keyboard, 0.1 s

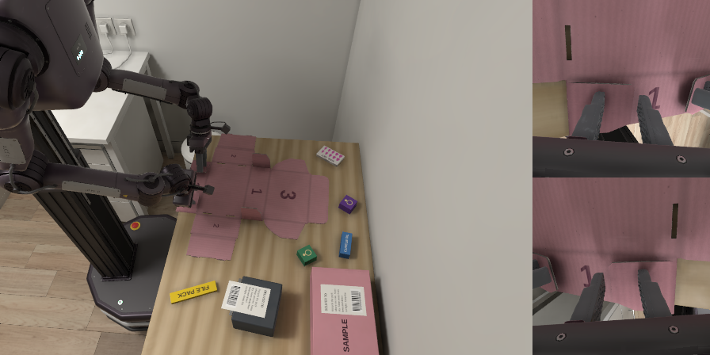R -242 981 707, 5 92 39, -12 40 -91, 35. L -226 981 835, -5 92 -40, -12 -40 -91, 35. Base. Camera 1014, 0 78 62, 100 0 0

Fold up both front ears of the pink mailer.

R> r20 s2 k2 L> d5 r20 w1 i2 x1
